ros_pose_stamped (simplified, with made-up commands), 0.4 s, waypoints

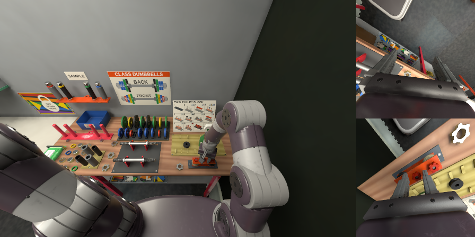R 370 -165 840, 0 0 -100, 38 92 0, 37. L 166 402 903, 0 -1 -100, -42 91 0, 94. Base. Camera 24 1 1535, 71 0 -70, 0 -100 0
right_pose: {position: {x: 0.3705, y: -0.1653, z: 0.8396}, orientation: {x: -0.195, y: -0.981, z: -0.002, w: 0.002}}
right_gripper: {position: 0.0367}
left_pose: {position: {x: 0.1663, y: 0.4017, z: 0.9029}, orientation: {x: 0.216, y: -0.976, z: 0.002, w: 0.001}}
left_gripper: {position: 0.0940}
base: {forward: 0.0000, left: 0.0000, turn_left: 0.000}

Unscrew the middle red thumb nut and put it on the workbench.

right_pose: {position: {x: 0.3775, y: -0.1657, z: 0.8251}, orientation: {x: -0.429, y: -0.903, z: -0.001, w: -0.001}}
left_pose: {position: {x: 0.1661, y: 0.4018, z: 0.9026}, orientation: {x: 0.216, y: -0.976, z: 0.002, w: 0.001}}
base: {forward: -0.0002, left: 0.0000, turn_left: 0.000}
